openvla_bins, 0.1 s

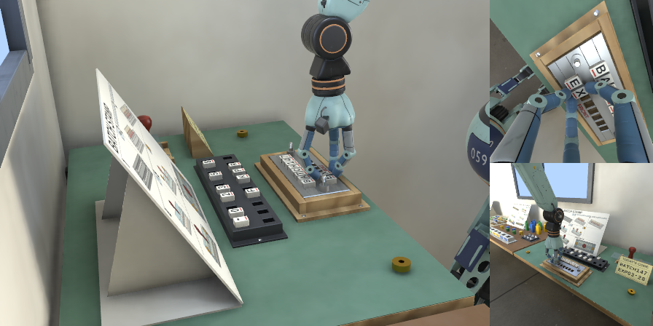R 167 11 1096, 10 93 36, -69 -19 70, 18, tips 0 -9 147, 28 16 147, -8 5 147. Base. Camera 1307, -5 -92 -38

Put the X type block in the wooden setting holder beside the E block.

128 128 128 128 128 128 6 128 128 128 128 128 128 128 128 128 128 128 128
